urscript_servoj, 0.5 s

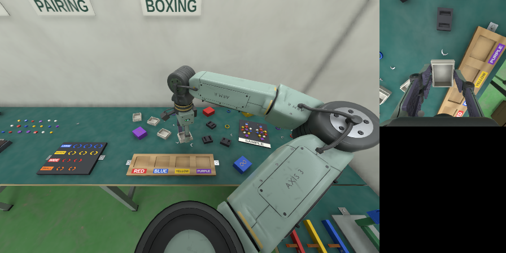R joints 63 109 -76 123 -67 91 -46, 607 20 90, 1 -1 -100, -94 -33 -1, 47. Torso joints 574. Base. Head 0 45. Camera 237 0 507, 71 0 -71, 0 -100 0
servoj([1.0922, 1.9030, -1.3311, 2.1480, -1.1741, 1.5818, -0.8076])
rq_move(155)
set_torso([0.574])
set_base([0.000, 0.000, 0.0000])
set_head([-0.0016, 0.7851])

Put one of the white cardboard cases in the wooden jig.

servoj([1.1997, 1.8914, -1.2341, 2.4127, -1.1062, 1.5510, -0.3172])
rq_move(159)
set_base([0.000, 0.000, -0.0001])
